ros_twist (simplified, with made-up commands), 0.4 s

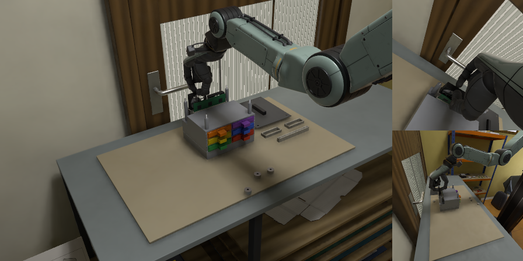R 791 219 151, -5 4 -100, 98 21 -4, 1, tips 22 40 129, 25 68 131, 8 54 76, -13 51 68. Base. Camera -179 491 654, 82 -22 -53, -29 -95 -6

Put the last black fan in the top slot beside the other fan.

twist: {linear: {x: 0.000, y: 0.001, z: -0.057}, angular: {x: 0.00, y: 0.00, z: 0.00}}
gripper: {position: 0.000}
thumb: {thumb_x: 0.000, thumb_y: 0.000, thumb_z: 0.000}
index: {index_x: 0.000, index_y: 0.000, index_z: 0.000}
middle: {middle_x: 0.000, middle_y: 0.000, middle_z: 0.000}
ring: {ring_x: 0.000, ring_y: 0.000, ring_z: 0.000}
cmd_vel: {linear: {x: 0.000, y: 0.000}, angular: {z: 0.000}}
